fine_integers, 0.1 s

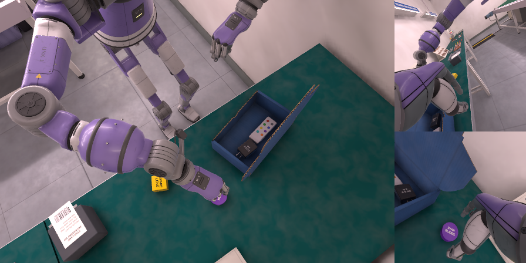R 627 -239 99, -1 -1 -100, 94 35 -2, 52, tips 15 1 124, 15 92 125, 7 44 74, -10 40 66. L 369 70 179, 0 -26 -97, -1 97 -26, 10, tips 15 -29 124, 15 -65 125, 7 -43 74, -10 -40 66. Base. Camera 745 -299 830, -34 19 -92, 69 72 -10
62689,-23889,9931,-17818,-25764,209,5207,1499,91,12425,1510,9239,12540,664,4357,7402,-992,4009,6608,36904,7007,17878,112,-31149,4062,985,1483,-2910,12439,1538,-6454,12520,669,-4336,7374,-997,-4029,6587,0,0,0

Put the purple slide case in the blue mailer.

64879,-23646,9565,-17138,-26276,110,5186,1505,98,12427,1518,9212,12529,665,4391,7375,-991,4008,6617,36902,7010,17916,112,-31146,4078,1016,1494,-2892,12441,1516,-6375,12530,662,-4411,7301,-995,-4033,6529,-1,-1,-1
